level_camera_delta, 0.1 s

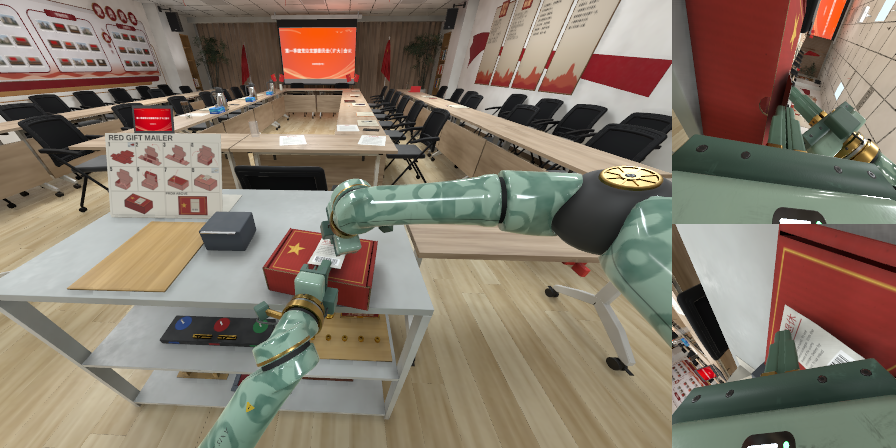R -3 354 444, -18 79 58, 21 61 -76, 0. L -22 360 353, 22 16 96, 4 -99 15, 0. Base. Head -1 35. Camera 456, 0 57 82, 100 0 0

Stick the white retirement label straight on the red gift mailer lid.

R500512501500500500500 L500500500500500500499 B500500500
